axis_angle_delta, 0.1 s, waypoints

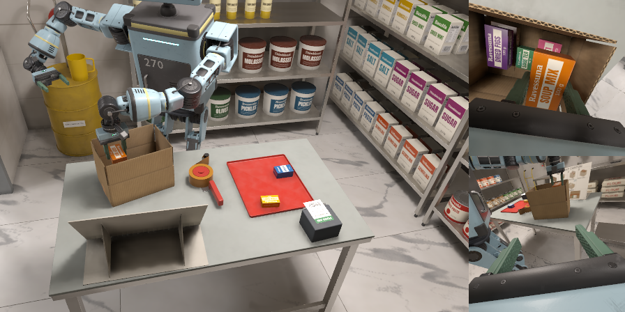R 230 -507 232, 39 91 -17, 92 -39 0, 96. L 553 5 199, 0 1 -100, 75 -66 -1, 54. Base. Camera 1545 739 1124, -76 -20 -61, -30 95 6

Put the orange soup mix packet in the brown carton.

right position: 0.0 0.0 0.0; rotation: 0.30 -0.88 0.37 0.6
left position: 0.1 0.2 -6.1; rotation: -0.56 -0.78 -0.29 0.5; gripper: 4.2
base: 0.0 0.0 0.0
